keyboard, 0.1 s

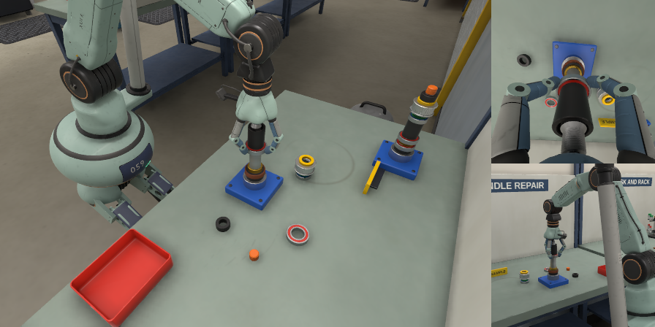R 22 440 535, 0 100 0, 85 0 52, 46, tips 0 -30 146, 27 16 146, -27 17 146. Base. Camera 597, 0 68 73, 100 0 0

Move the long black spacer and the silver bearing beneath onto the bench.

> d1 r3 w1 e4 x15
